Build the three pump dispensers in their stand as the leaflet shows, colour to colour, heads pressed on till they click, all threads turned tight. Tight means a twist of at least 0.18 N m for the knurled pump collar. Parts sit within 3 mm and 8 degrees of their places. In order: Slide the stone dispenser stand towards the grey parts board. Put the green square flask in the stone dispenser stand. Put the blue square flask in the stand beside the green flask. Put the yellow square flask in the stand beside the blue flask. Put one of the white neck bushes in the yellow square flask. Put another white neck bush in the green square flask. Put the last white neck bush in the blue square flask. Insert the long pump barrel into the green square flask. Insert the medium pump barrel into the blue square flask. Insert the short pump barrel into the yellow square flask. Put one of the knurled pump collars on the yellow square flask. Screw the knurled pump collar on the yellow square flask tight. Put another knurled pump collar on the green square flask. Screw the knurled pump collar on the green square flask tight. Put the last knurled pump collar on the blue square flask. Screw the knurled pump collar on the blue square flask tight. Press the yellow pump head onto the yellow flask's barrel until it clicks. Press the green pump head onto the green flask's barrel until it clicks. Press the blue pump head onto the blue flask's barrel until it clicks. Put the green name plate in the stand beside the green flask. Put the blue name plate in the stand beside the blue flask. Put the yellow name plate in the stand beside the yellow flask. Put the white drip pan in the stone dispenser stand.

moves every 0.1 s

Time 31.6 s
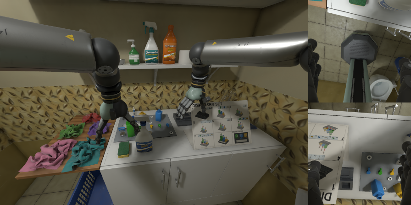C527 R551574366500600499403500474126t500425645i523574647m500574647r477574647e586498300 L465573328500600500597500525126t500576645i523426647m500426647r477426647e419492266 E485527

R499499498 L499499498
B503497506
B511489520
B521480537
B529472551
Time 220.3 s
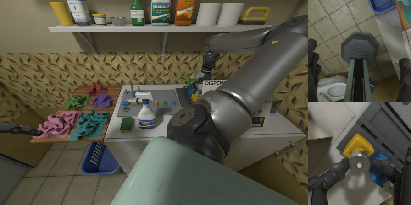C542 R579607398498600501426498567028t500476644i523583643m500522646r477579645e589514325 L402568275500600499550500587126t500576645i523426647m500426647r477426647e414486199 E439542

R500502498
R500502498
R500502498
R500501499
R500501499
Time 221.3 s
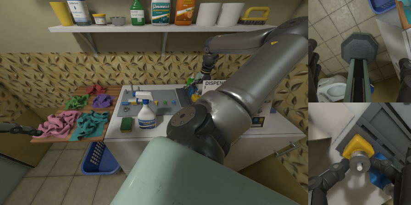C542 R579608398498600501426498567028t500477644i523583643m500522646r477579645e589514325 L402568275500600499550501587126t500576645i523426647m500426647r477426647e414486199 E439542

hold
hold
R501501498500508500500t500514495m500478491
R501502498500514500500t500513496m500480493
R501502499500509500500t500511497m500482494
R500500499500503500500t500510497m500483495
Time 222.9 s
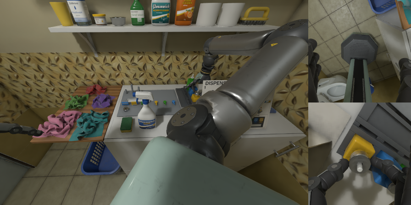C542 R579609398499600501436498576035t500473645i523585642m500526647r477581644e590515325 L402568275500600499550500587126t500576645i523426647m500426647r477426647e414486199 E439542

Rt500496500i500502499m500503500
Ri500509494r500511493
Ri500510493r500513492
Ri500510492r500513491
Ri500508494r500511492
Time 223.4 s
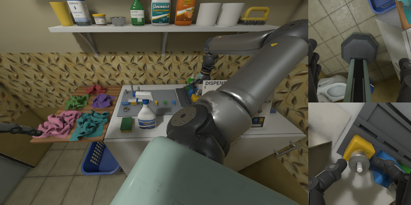C542 R579609398499600501436498576041t500470645i523595636m500528647r477595635e590515325 L402568275500600499550500587126t500576645i523426647m500426647r477426647e414486199 E439542

Ri500507494r500508494
Ri500507494
R500499498500498500500i500506494r500502498
R500500498500486500500i500504496r500502498
R501501499500471500500i500504496
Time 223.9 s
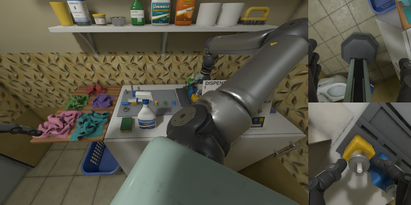C542 R579609398498600501429498570041t500470645i523599632m500528647r477600631e589515325 L402568275500600499550500587126t500576645i523426647m500426647r477426647e414486199 E439542

R501501499501461500500r500503497
R500500499501455501500i500504496
R500499498500452500500
R501498498500451500500
R500499499500452500500
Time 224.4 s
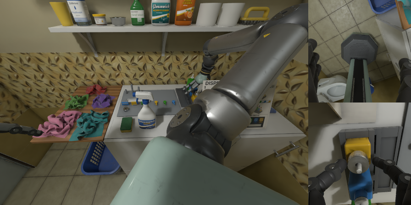C542 R579610398498600499401497484041t500470645i523598633m500528647r477600631e584509327 L402568275500600499550500587126t500576645i523426647m500426647r477426647e414486199 E439542

R500499499501452500500i500504496
R500499498501452500500
R501499498500452500500
R501499498500452500500
R501499499501453500500i500504496
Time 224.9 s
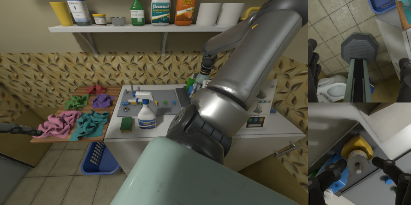C542 R579610397499600497453497412041t500470645i523598633m500528647r477600631e576502329 L402568275500600499550501587126t500576645i523426647m500426647r477426647e414486199 E439542

R501499499501458500500
R500499498500467500500
R500499498500481500500
R501498498501493500500i500504496
hold
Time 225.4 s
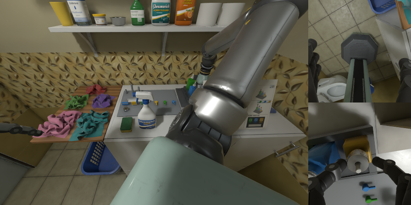C542 R579610397500600498493498400041t500470645i523598634m500528647r477600631e572498330 L402568275500600499550500587126t500576645i523426647m500426647r477426647e414486199 E439542

hold
Rt500501500i500505495m500498500r500502498
Rt500505500m500495500
Rm500495500
R500499499m500495500
Rt500499500m500495500r500503497
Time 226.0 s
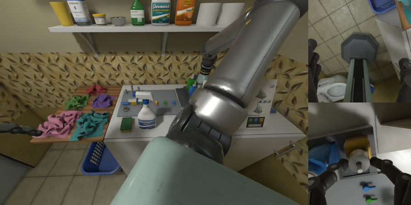C542 R579610397500600498492498400033t500473645i523598633m500524647r477599632e572498330 L402568275500600499550500587126t500576645i523426647m500426647r477426647e414486199 E439542

Rt500501500m500498499
Rt500505499i500503497m500494498r500502498
Rt500509498i500499500m500490497r500498501
R500499499500503500500i500496503m500489497r500495504
R500500499500515500500t500509498i500496503m500488497r500494504
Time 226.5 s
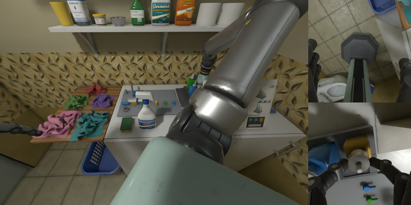C542 R579610398500600498490498400030t500474645i523594637m500522646r477595636e572498330 L402568275500600499550500587126t500576645i523426647m500426647r477426647e414486199 E439542

R500501499500529500500i500497502r500496503
R500501499500539501500i500499501r500498501
R500501499500545501500m500488496
R500501499500548500500i500501499r500501500
R500500499499548500500
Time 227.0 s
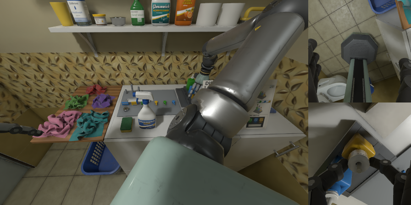C542 R579610398498600499426498432030t500474645i523589640m500521646r477586642e579504328 L402568275500600499550500587126t500576645i523426647m500426647r477426647e414486199 E439542

R500500499499549500500
R500501499500549500500i500502499r500499500
R500500499500548500500r500497502
R500500499500548501500
R500500499500549501500r500496502
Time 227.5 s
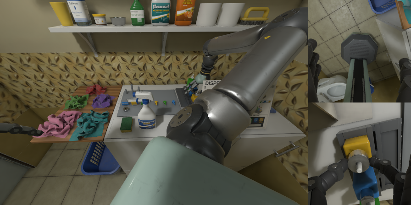C542 R579610398498600500400498509030t500474645i523587641m500521646r477587641e586511327 L402568275500600499550500587126t500576645i523426647m500426647r477426647e414486199 E439542

R500500499500547500500r500499500
R500500499499542500500
R500500499500534500500r500498501
R500500499500519500500r500496502
hold
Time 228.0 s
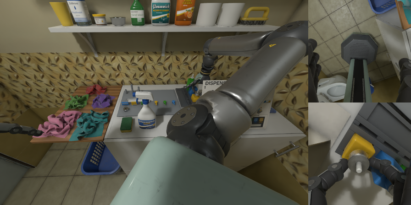C542 R579610398499600501435498576030t500474645i523588641m500521646r477583643e590516326 L402568275500600499550500587126t500576645i523426647m500426647r477426647e414486199 E439542

hold
Rr500497501
Rt500507498m500491498r500498501
Rt500502499m500497499r500501500
Rt500499500m500501500
hold
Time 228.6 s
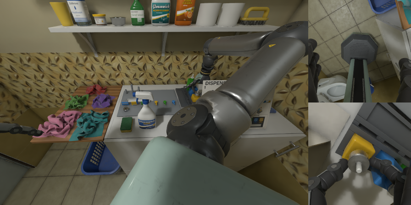C542 R579610398499600501436498576033t500473645i523588641m500523646r477582644e590516326 L402568275500600499550500587126t500576645i523426647m500426647r477426647e414486199 E439542

Rt500499500
Rt500499500m500501500
Rt500497500m500503500
Rt500496500m500504500
Rm500503500
Rt500499500i500503498m500502500r500505497
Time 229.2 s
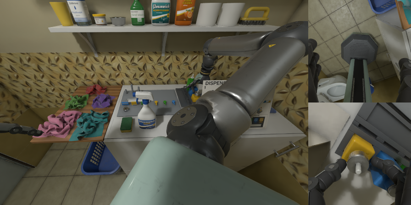C542 R579611398499600501435498576040t500469645i523588640m500527646r477582644e590516326 L402568275500600499550500587126t500576645i523426647m500426647r477426647e414486199 E439542

R501498499501498500500t500501500i500506496m500502500r500510494
R501498498501486500500t500501500r500515490
R500497498500472500500i500509493r500514490
R500498497500462500500i500508494
R500499498500455500500i500507494r500506494
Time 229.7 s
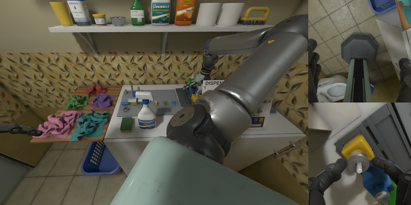C542 R579610398498600501408498539041t500470645i523598633m500528646r477599632e588513326 L402568275500600499550500587126t500576645i523426647m500426647r477426647e414486199 E439542

R500499498500452500500i500504496r500504496
R501499498500452500500i500504497
R501499497501452500500
R501499497501452500500
R501499498500452500500
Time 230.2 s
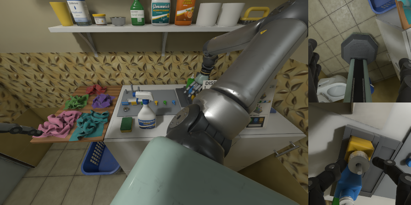C542 R579610397498600499413498450041t500470645i523603629m500528646r477602629e582506327 L402568275500600499550500587126t500576645i523426647m500426647r477426647e414486199 E439542

R501499499500452500500
R501499499501453500500
R501499499501454500500
R501499499500459500500
R501499499500465500500
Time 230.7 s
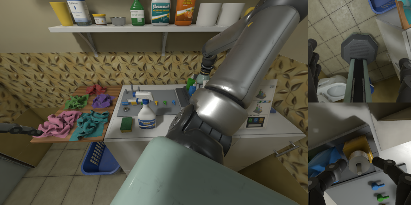C542 R579610398500600497480497402041t500470645i523603629m500528646r477602629e574500330 L402568275500600499550500587126t500576645i523426647m500426647r477426647e414486199 E439542

R501499498500480500500
hold
hold
R500498499501500500500
hold
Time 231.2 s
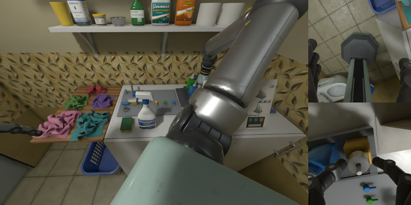C542 R579610398500600498492498400041t500470645i523603629m500528646r477602629e572499330 L402568275500600499550500587126t500576645i523426647m500426647r477426647e414486199 E439542

R500499499
Rt500502500m500498500
Rt500505500m500495500
hold
Rt500505500m500495500
Rt500505500m500495500
Rt500500501m500499500
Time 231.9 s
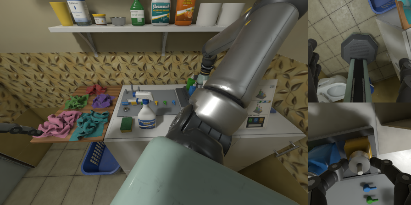C542 R579610398500600498491498400032t500474645i523603629m500524647r477602629e572499330 L402568275500600499550500587126t500576645i523426647m500426647r477426647e414486199 E439542

Rt500503499i500499501m500495498r500499501
Rt500506498i500495504m500490497r500497503
R500499499500502500500t500509497i500494505m500487496r500494505
R500500498500514500500i500494505r500494505
R500500498500528500500t500509497i500494505m500487496r500494505
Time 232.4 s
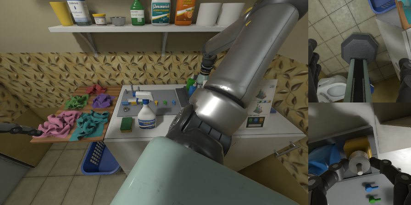C542 R579610398500600498482498402029t500475645i523597634m500522646r477597633e573499330 L402568275500600499550500587126t500576645i523426647m500426647r477426647e414486199 E439542

R500500498500539501500i500494505r500494505
R500500498500545501500i500493505r500493505
R499500498500548500500r500493504
R499500498500548500500r500493504
R499500498500548500500i500496502r500493504
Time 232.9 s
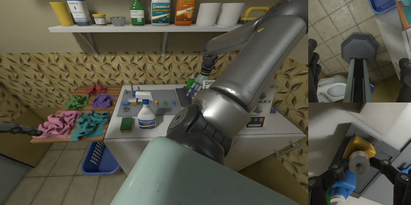C542 R579611398498600499415498447029t500475645i523589640m500522646r477587640e581505328 L402568275500600499550500587126t500576645i523426647m500426647r477426647e414486199 E439542

R498500498499549500500i500496502r500493504
R498500499499548500500i500496502r500494503
R499500500500548500500t500509498i500495502r500496502
R499500499500548501500i500495502r500497501
R499500499500547501500i500495502r500497501
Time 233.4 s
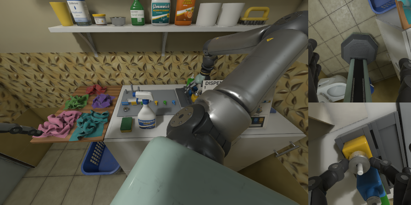C542 R578611398498600501406498535029t500475645i523581643m500522646r477580644e587512326 L402568275500600499550500587126t500576645i523426647m500426647r477426647e414486199 E439542

R499500499500543500500
R499499500500534500500i500497501
R499499500500519500500
R500500499500507500500
hold
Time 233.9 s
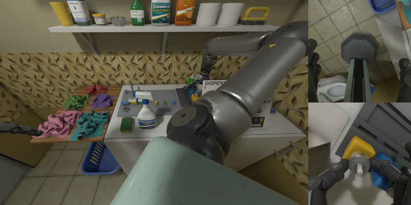C542 R578611398499600501435498576029t500475645i523578645m500522646r477578645e590516326 L402568275500600499550500587126t500576645i523426647m500426647r477426647e414486199 E439542

hold
Rt500507498m500491497
Rt500502499m500497499
Rt500499500m500501500
hold
R500499499t500499500
Rt500499500m500501500
Rt500497500i500503499m500504500r500503499
Rt500496500
Rt500496500
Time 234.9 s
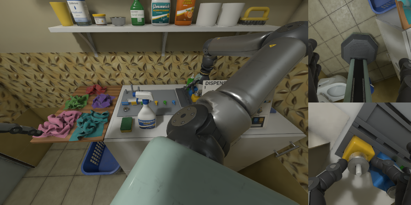C542 R578611398499600501435498576038t500471645i523580644m500527646r477580644e590516326 L402568275500600499550500587126t500576645i523426647m500426647r477426647e414486199 E439542

Rt500498500
R500499498500498500500i500506497m500501500r500505497
R501498498500486500500i500513492m500501500r500513492
R501497498500472500500i500514492r500515491
R501498498500461500500i500513492r500515490
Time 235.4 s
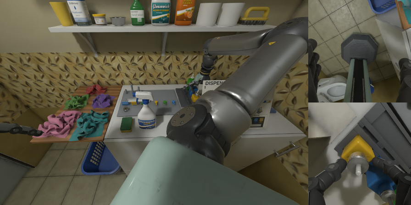C542 R578610398498600501416498554041t500470645i523593637m500528646r477594636e589515326 L402568275500600499550500587126t500576645i523426647m500426647r477426647e414486199 E439542

R501499498500454500500i500510493r500510492
R501499498500452500500i500507494r500506495
R501499499501452500500r500504497
R502499499501452500500i500503497
R502499499500452500500i500504496
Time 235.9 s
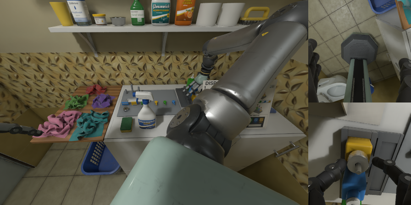C542 R579610398498600499406498467041t500470645i523599632m500528646r477602630e583508327 L402568275500600499550500587126t500576645i523426647m500426647r477426647e414486199 E439542

R501499499500453500500i500504496
R501499499500452500500r500501499
R500499498500452500500
R501499498501453500500
R501499499501458500500
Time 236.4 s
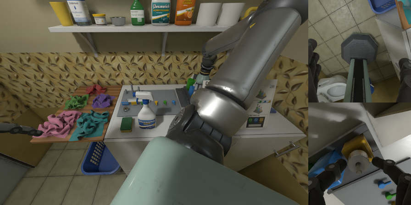C542 R579610398500600498468498405041t500470645i523599632m500528646r477601630e575501330 L402568275500600499550501587126t500576645i523426647m500426647r477426647e414486199 E439542

R501499499500466500500
R500499499500481500500
hold
hold
R501498498500500501500
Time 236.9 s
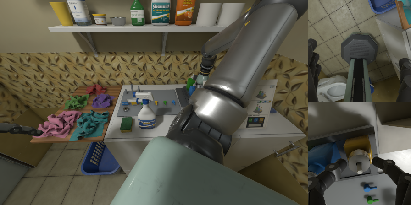C542 R579610398500600497491498400041t500470645i523599632m500528646r477601630e572499331 L402568275500600499550500587126t500576645i523426647m500426647r477426647e414486199 E439542

hold
hold
Rt500501500i500503497m500499500
Rt500505500m500495500
hold
Rt500505500i500504496m500496500
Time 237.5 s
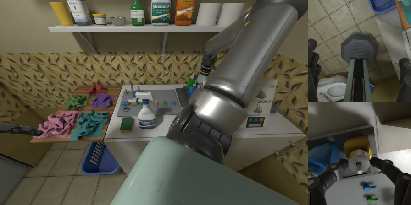C542 R579610398500600497492497400033t500473645i523598633m500524646r477601630e572499330 L402568275500600499550500587126t500576645i523426647m500426647r477426647e414486199 E439542

Rt500505500m500496500
Rt500501500i500504496m500498500
Rt500504499i500503498m500493498r500499500
Rt500507498i500499500m500488496r500496503
R501500499501502500500t500508498i500496503m500487496r500494505
R500501499501514499500t500509497i500494505m500487496r500494504
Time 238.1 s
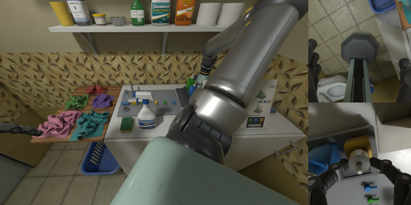C542 R579610398500600498487498401030t500475645i523596634m500522646r477594637e573499330 L402568275500600499550500587126t500576645i523426647m500426647r477426647e414486199 E439542

R500501498500528499500i500493505r500496503
R500501498500539500500i500493505r500497502
R501501499500545500500i500494504
R501501499500548500500i500494504
R500500499499549500500
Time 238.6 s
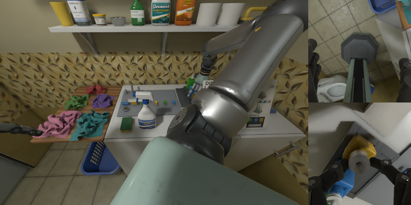C542 R579611398499600499421499439030t500475644i523587641m500522646r477587641e579504329 L402568275500600499550500587126t500576645i523426647m500426647r477426647e414486199 E439542

R500500498499549500500
R500501498500549500500
R500500498500548500500
R500500498500549501500
R500500499500548500500
